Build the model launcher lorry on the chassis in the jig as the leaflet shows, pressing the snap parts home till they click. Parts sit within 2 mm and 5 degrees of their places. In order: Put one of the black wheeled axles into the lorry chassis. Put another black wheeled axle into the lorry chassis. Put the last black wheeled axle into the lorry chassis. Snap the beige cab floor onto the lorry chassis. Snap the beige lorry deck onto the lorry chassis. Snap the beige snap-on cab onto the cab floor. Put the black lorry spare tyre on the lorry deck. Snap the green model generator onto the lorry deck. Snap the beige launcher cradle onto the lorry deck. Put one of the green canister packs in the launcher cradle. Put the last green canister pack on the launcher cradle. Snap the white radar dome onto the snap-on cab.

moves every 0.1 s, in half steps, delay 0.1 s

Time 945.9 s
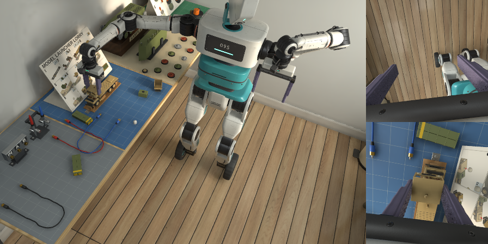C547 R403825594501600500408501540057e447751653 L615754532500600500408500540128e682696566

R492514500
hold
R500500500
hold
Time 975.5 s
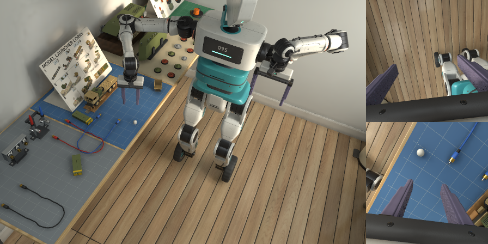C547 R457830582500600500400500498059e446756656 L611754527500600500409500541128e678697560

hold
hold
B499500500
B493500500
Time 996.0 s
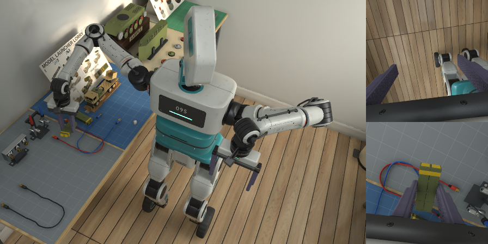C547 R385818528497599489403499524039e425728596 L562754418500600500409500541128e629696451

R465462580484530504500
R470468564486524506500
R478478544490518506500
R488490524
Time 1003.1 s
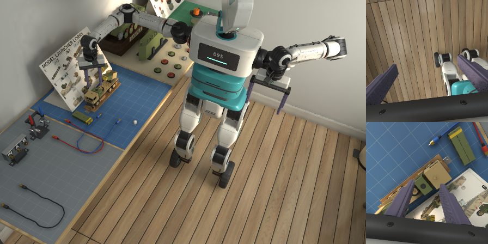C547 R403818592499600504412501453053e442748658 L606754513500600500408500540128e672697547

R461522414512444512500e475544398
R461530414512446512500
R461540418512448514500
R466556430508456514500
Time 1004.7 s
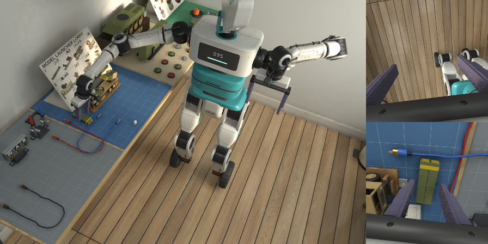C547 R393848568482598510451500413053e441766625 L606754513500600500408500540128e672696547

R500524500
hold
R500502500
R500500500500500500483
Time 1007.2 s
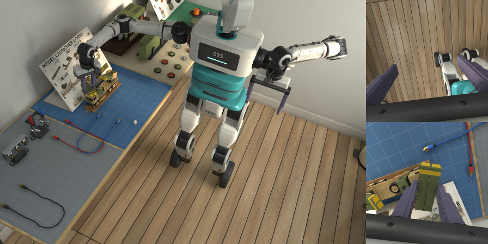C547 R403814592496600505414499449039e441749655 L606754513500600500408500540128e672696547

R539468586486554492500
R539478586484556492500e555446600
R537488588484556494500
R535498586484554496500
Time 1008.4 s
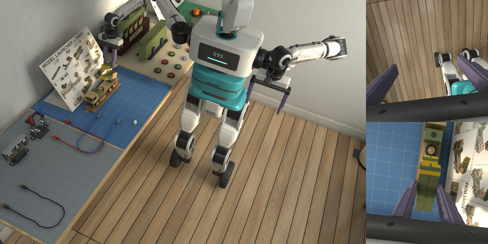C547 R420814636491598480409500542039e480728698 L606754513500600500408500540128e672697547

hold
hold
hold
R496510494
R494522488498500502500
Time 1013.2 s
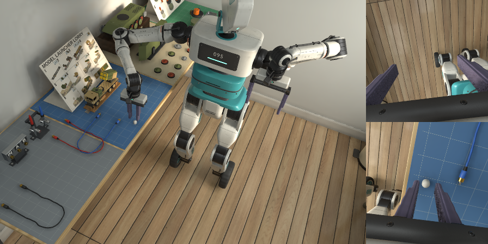C547 R462844566500600500406500533033e440765637 L606754513500600500408500540128e672696547

R504542502
R500532500
R500522502
R500510500
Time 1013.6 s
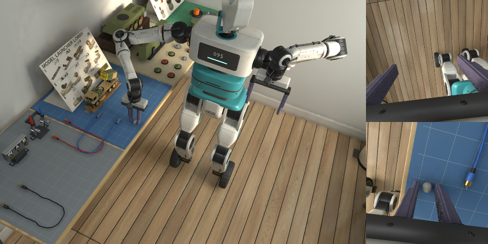C547 R462851566500600500406500533033e441767636 L606754513500600500408500540128e672696547

hold
hold
R500500500500500500483
hold
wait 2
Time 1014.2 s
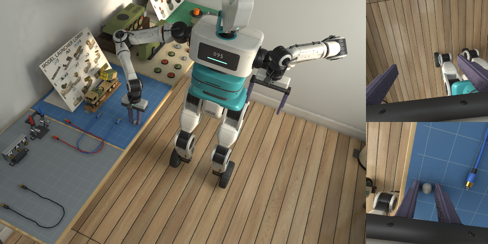C547 R462851566500600500406500533019e441767636 L606754513500600500408500540128e672696547

hold
hold
R500476500500500500490
R498452502500500500490
R488436506500500500491
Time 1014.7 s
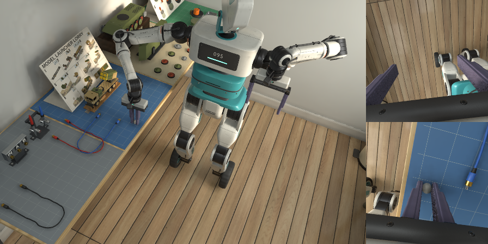C547 R462848566500600500406500533019e440765637 L606754513500600500408500540128e672696547

R472430514
R446442524502502498500
R424460537502504498500
R412468543500504500500
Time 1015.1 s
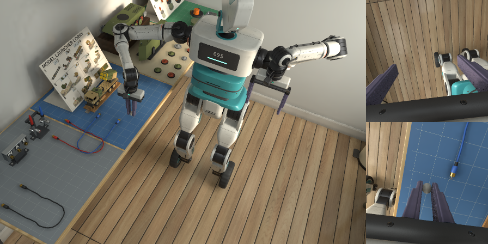C547 R453834570500600500406500534019e440757645 L606754513500600500408500540128e672696547

R408472543500504502500
R408472543500504502500
R408472543500504500500
R408472543500504500500
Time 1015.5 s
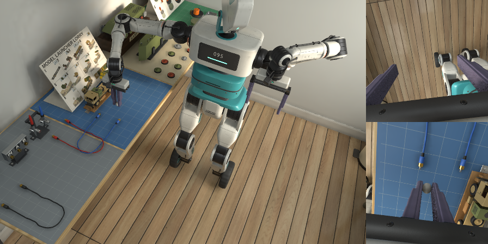C547 R431827581500600499407500538019e441750655 L606754513500600500408500540128e672696547

R408474545500504502500
R408476545500504502500
R414482541502504502500
R426492535502504502500
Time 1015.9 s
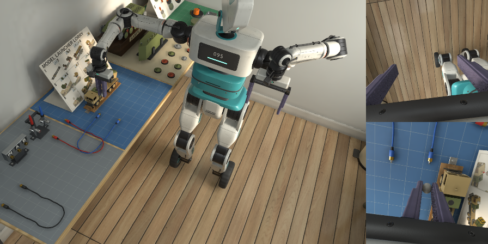C547 R413822590500600499408500540019e443748659 L606754513500600500408500540128e672696547

R442504526
R464514518500502502500
R480518510
R492512504
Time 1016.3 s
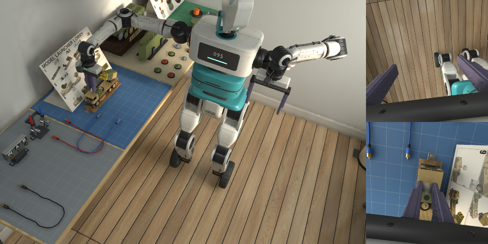C547 R402824595499600500409500542019e442748658 L606754513500600500408500540128e672696547

R498504500
hold
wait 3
R500500498
hold
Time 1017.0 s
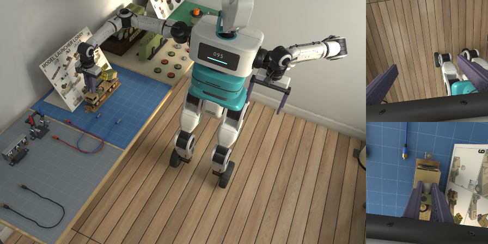C547 R401824595499600500409499542019e442748658 L606754513500600500408500540128e672696547

hold
hold
R502510500
R502520498
R502520498
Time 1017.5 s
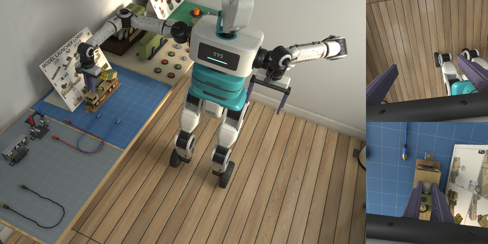C547 R401826595499600500409499542019e442749658 L606754513500600500408500540128e672696547

R500514500
R500512500
hold
hold
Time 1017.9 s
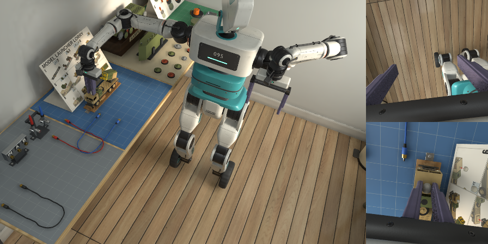C547 R402828595499600500409499542019e442749657 L606754513500600500408500540128e672696547

R500510500
R500516500
R500524500
R500528500
R500530498
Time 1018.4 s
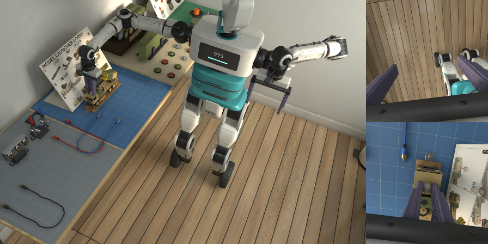C547 R402829595499600499409499542019e442749657 L606754513500600500408500540128e672696547

hold
hold
R500526500
R500518500
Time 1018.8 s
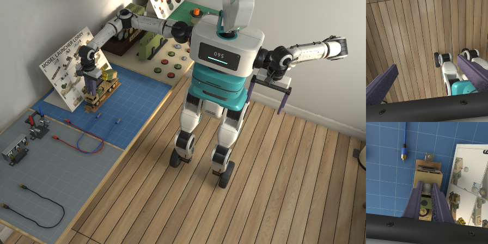C547 R402829595499600499409499542019e442749657 L606754513500600500408500540128e672696547

R500510500
R500506500
R500502500
hold
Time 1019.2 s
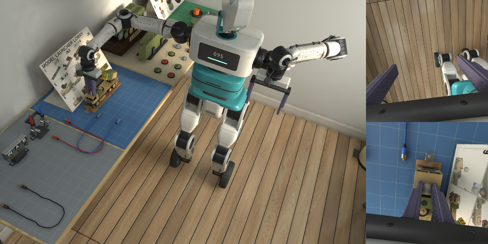C547 R402829595499600499409499542019e442749657 L606754513500600500408500540128e672696547

hold
R500500500
R500498500
R500496500
R500494500
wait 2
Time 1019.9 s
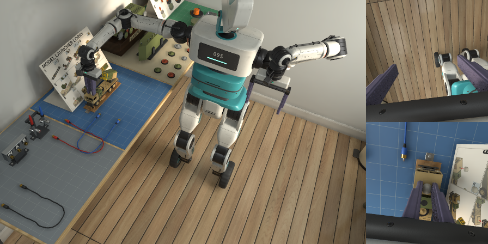C547 R402829595499600500409499542019e442749658 L606754513500600500408500540128e672696547

hold
R500500498
R500504498500500498510
hold
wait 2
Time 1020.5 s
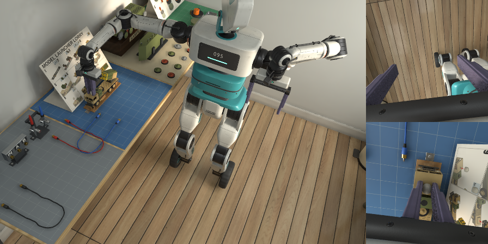C547 R401829594500600499409500542029e442749657 L606754513500600500408500540128e672696547

R502498502500500500527
R500478502
R500456500500500500540
R500434500500500500540
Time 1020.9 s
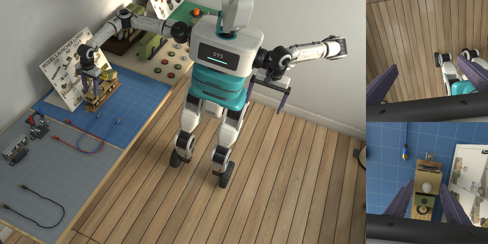C547 R402824594500600499409500542077e442748658 L606754513500600500408500540128e672696547

R500418500502500500540
R500412500502500500532
R500416500
R500434502
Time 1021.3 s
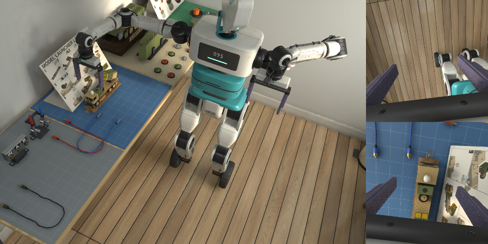C547 R402803595500600500409500542128e442747657 L606754513500600500408500540128e672696547

R500456500
R500478500
hold
R500500500
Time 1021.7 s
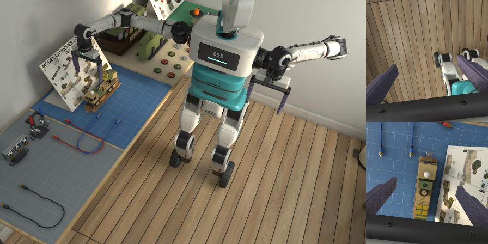C547 R402799595500600500409500542128e442747656 L606754513500600500408500540128e672696547

hold
hold
hold
hold
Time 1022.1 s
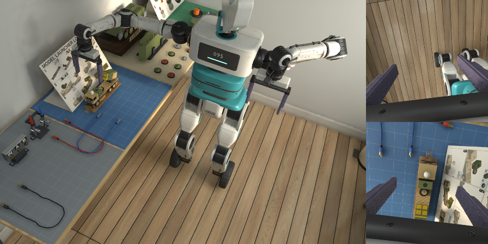C547 R402799595500600500409500542128e442747656 L606754513500600500408500540128e672696547

hold
hold
hold
hold
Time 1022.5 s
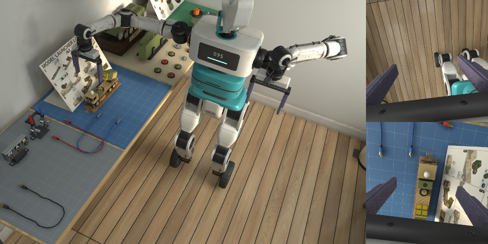C547 R402799595500600500409500542128e442747656 L606754513500600500408500540128e672696547

done
